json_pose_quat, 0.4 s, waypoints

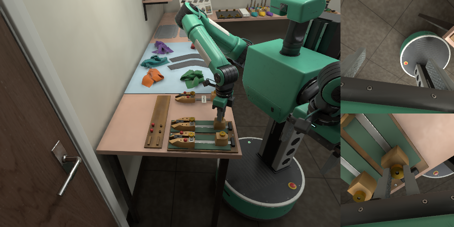R 394 26 898, 0 0 -100, -83 -56 0, 22. L 398 399 1058, 0 0 -100, 0 -100 0, 110. Base. Camera 828 599 1492, -25 -74 -63, -93 37 -7
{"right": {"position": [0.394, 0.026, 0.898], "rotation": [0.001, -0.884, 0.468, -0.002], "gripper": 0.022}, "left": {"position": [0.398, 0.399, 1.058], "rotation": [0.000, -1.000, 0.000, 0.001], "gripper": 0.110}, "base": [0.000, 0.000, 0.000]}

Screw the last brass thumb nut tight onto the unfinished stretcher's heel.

{"right": {"position": [0.394, 0.026, 0.896], "rotation": [0.000, -0.877, 0.481, -0.001], "gripper": 0.000}, "left": {"rotation": [0.001, -1.000, 0.000, 0.001]}}
